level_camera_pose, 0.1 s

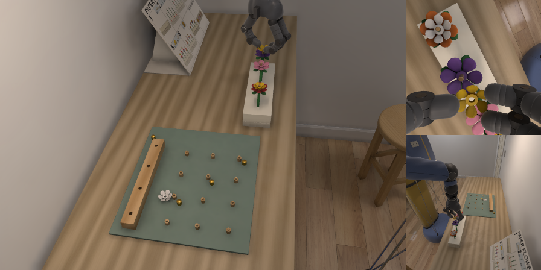R 159 618 989, 4 100 -3, 75 -5 -66, 23, tips 0 -25 159, 15 20 160, -15 19 160. Base. Camera 817, -4 71 70, 100 6 0
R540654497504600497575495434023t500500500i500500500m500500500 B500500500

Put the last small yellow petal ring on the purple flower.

R540655498504600498575495434008t500502499i500498499m500498499
